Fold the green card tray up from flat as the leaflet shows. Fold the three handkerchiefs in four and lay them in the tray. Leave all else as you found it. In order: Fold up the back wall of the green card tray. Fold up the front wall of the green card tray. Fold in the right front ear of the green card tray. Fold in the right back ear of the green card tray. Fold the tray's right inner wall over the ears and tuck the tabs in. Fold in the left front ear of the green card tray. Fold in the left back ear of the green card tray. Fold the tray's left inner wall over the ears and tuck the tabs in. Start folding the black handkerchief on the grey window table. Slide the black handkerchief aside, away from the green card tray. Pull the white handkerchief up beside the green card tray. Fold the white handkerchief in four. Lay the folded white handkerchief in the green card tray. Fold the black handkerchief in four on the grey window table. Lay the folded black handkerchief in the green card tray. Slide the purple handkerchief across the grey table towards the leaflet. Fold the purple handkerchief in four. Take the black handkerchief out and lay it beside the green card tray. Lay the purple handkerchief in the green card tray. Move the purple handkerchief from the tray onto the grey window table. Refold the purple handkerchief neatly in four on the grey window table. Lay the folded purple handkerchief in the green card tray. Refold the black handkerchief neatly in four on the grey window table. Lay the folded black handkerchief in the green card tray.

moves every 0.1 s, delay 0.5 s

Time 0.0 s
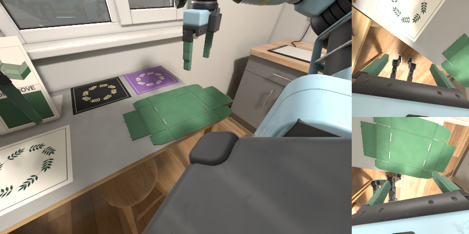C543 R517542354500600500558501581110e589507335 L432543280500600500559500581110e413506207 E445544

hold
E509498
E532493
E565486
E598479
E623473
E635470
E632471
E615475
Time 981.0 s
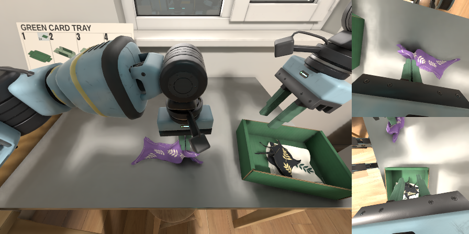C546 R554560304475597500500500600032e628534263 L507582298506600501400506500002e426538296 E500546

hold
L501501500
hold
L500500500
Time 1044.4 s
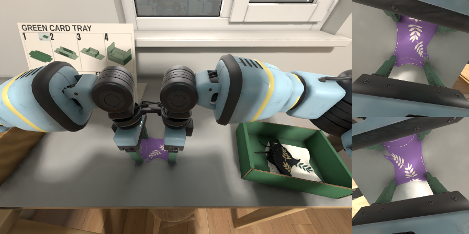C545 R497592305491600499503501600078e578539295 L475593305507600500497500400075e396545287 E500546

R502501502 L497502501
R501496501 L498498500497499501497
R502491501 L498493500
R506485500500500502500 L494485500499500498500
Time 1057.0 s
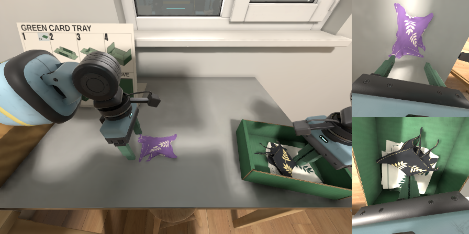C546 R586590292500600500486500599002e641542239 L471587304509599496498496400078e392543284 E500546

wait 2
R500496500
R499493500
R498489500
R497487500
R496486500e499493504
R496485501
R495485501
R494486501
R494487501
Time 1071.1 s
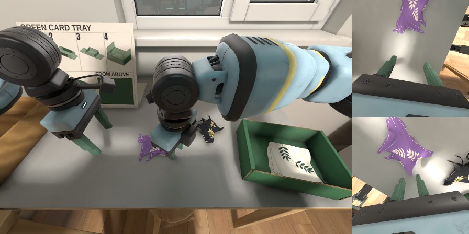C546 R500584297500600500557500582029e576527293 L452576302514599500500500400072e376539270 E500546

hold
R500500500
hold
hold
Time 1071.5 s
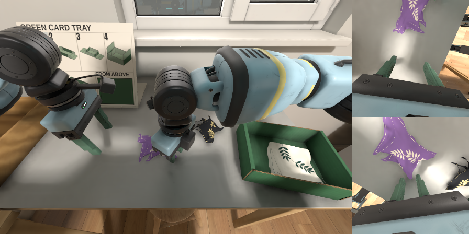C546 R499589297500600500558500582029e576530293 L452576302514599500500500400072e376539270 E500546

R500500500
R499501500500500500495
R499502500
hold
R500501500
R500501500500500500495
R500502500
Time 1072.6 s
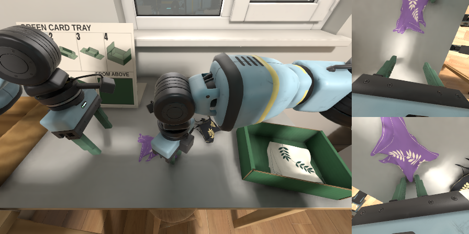C546 R499592297500600500558500582024e576532294 L452575302514599500500500400072e376539271 E500546

R500501500500500500495
hold
hold
hold
R500501500499500500497
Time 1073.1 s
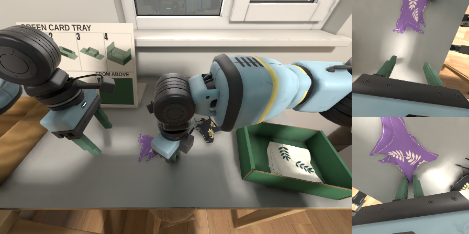C546 R499592297500600501558500582014e576532294 L452575302514599500500500400072e376539271 E500546

hold
hold
hold
hold
hold
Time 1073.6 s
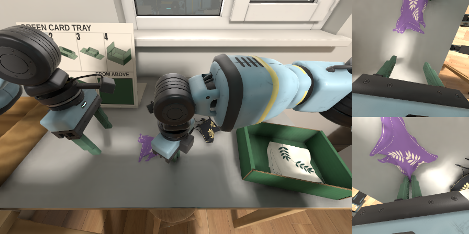C546 R499592297500600501558499582008e576532294 L452575302514599500500500400072e376539271 E500546

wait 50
R500498499
R500495499
R500490501
R499486501
R499484501
R498485502
R497485503
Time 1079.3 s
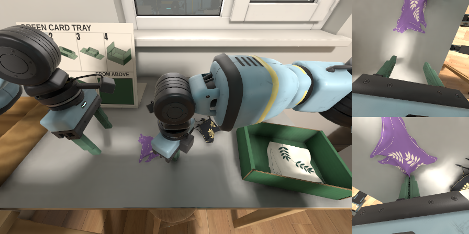C546 R499592297500600500558500582002e576532294 L452575302514599500500500400072e376539271 E500546

R497485503
R497485503
R496486503
R496486503
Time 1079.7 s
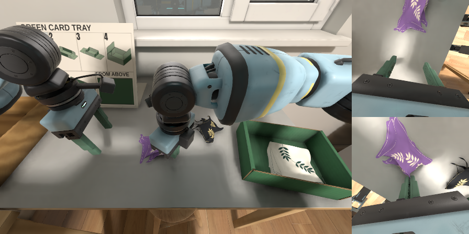C546 R499587297500600500558500582002e576529293 L452575302514599500500500400072e376539271 E500546

R496486503
R497489502
R498492502
hold
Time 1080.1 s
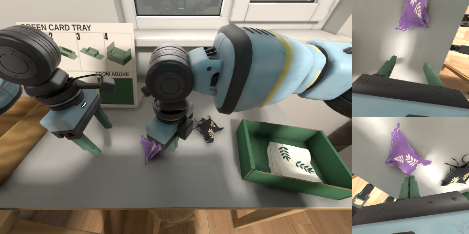C546 R497580299500600500558500582002e574526293 L452575302514599500500500400072e376539271 E500546

hold
hold
hold
hold
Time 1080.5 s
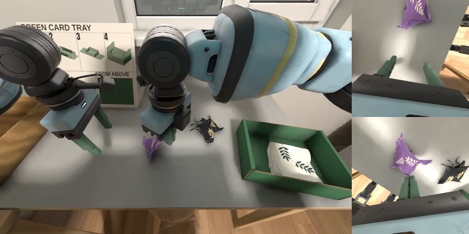C546 R496574300500600500557500582002e572524293 L452575302514599500500500400072e376539271 E500546

hold
hold
hold
R499494501e500492498
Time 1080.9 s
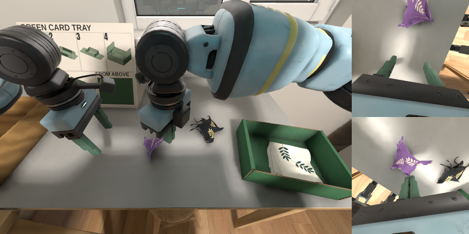C546 R496573300500600500558500582002e572523293 L452575302514599500500500400072e376539271 E500546

R498487502e498491498
R496480503e496491498
R496476504e495488497
R498473505
R500473504 L500500500
R503474503
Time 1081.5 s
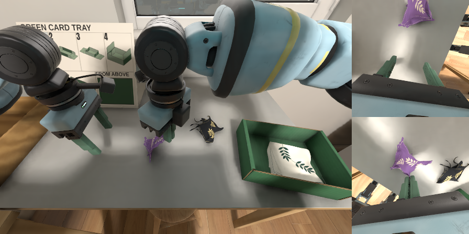C546 R495571300500600500558500582002e572522292 L452575302514599500500500400072e376539271 E500546

R506474503
R508474503
R510474502
R512477501
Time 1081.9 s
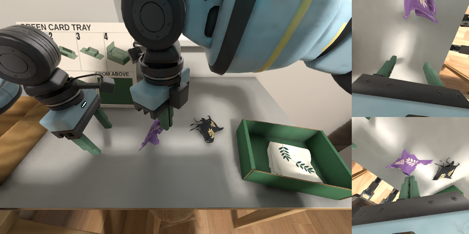C546 R494562302500600500557500582002e570517291 L452575301514599500500500400072e376539271 E500546

R514480501e510489494
R519485501
R522488501
R525491501
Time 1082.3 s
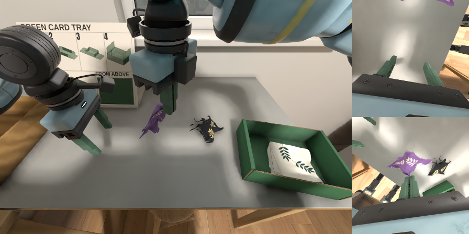C546 R496551303500600500557500582002e571512290 L452575302514599500500500400072e376539271 E500546

R527493500
R527494500
R527494500
R527494500e523500492
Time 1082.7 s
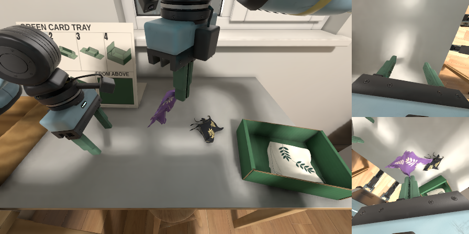C546 R503542303500600500557500582002e575508287 L452575302514599500500500400072e376539271 E500546

R526494500e522499491
R522495500e517500493
R515497500e512501495
R507499500
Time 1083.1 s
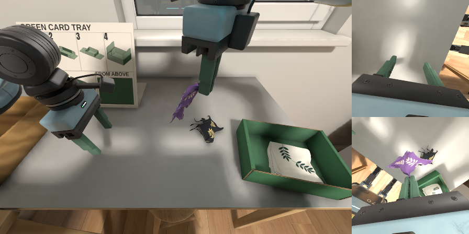C546 R514538303500600500557500582002e585508285 L452575302514599500500500400072e376539271 E500546

hold
hold
R500500501
hold
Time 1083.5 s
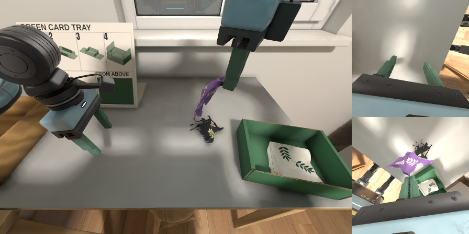C546 R525536303500600500557500582002e594508282 L452575302514599500500500400072e376539271 E500546

R500500500
hold
hold
hold
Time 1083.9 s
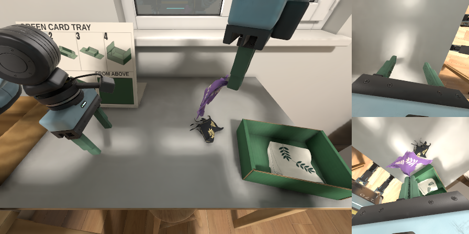C546 R527536303500600500557500582002e595508281 L452575301514599500500500400072e376539271 E500546

hold
hold
hold
hold
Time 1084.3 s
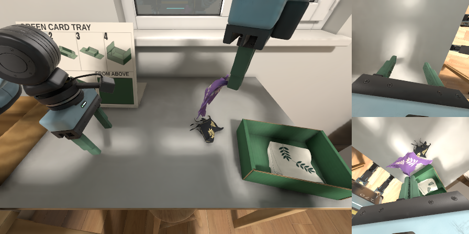C546 R527536303500600500557500582002e595508281 L452575301514599500500500400072e376539271 E500546

hold
hold
hold
hold
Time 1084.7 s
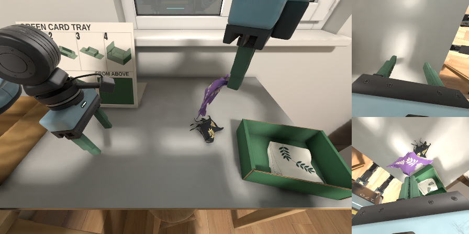C546 R527535303500600500557500582002e595508281 L452575301514599500500500400072e376539271 E500546

hold
hold
hold
hold
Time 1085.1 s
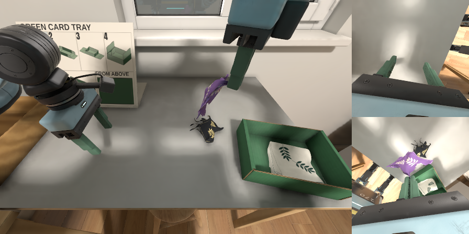C546 R527535303500600500557500582002e595508281 L452575301514599500500500400072e376539271 E500546

R506500499500501500500
R512500498500502500500
R520499496500503500500
R525499495500504500500
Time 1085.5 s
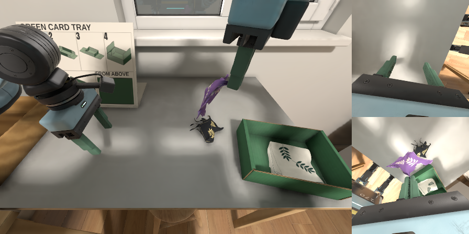C546 R527535303500600500557500582002e595508281 L452575301514599500500500400072e376539271 E500546

R527499495500505500500
R527500495500505500500
R526500495500504500500
R526499495499504500500e520502486
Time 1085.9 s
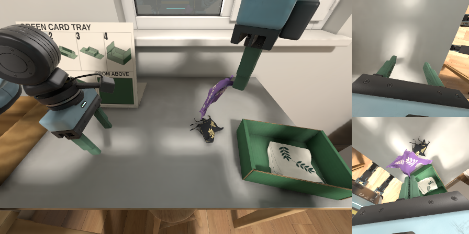C546 R530535303500600500559500581002e597509280 L452575301514599500500500400072e376539270 E500546

R527499494499505500500
R527499494500505500500
R527500495500504500500
R527500495500504500500
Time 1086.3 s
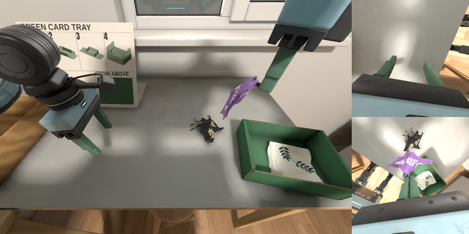C546 R542535301500600501564500576002e607511275 L452575301514599500500500400072e376539270 E500546

R527501495500505499500
R526502494500504499500
R525504494500502500500
R525507494
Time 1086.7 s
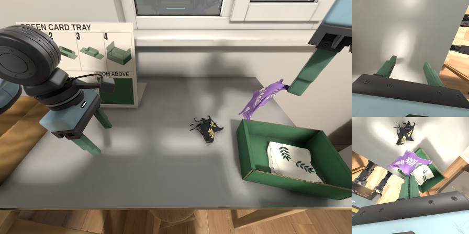C546 R552535298500600500569500572002e616513269 L452575302514599500500500400072e376539271 E500546

R521511494e515509484
R516515495e513508485
R511519497
R508523498
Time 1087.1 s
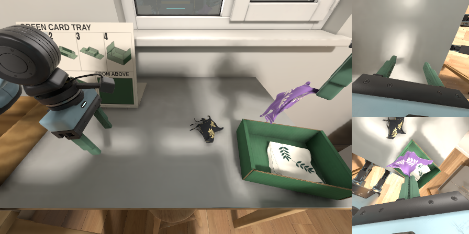C546 R565536296500600500574500568002e623516263 L452575301514599500500500400072e376539271 E500546

R504525499
R502526499
R501522500
R501515500
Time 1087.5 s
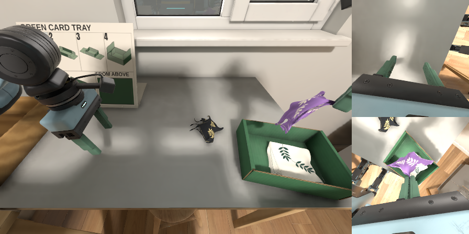C546 R573540293500600501574500568002e630521256 L452575302514599500500500400072e376539271 E500546

R500507500
R500502500
hold
R500500500
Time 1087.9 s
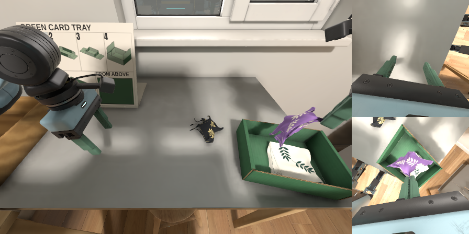C546 R575552293500600500574500568002e633526252 L452575302514599500500500400072e376539271 E500546

hold
hold
hold
hold
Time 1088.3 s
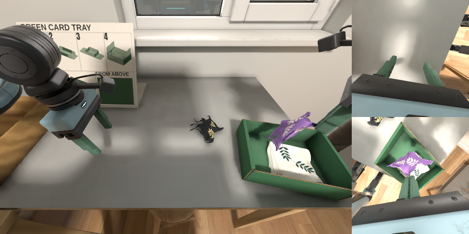C546 R575555293500600500574500568002e634528252 L452575302514599500500500400072e376539271 E500546

hold
hold
hold
hold
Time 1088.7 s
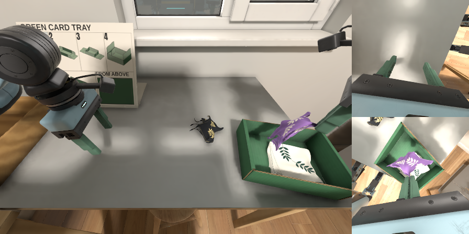C546 R575555293500600500574500568002e634528252 L452575302514599500500500400072e376539271 E500546

hold
hold
R499503501
R499507501
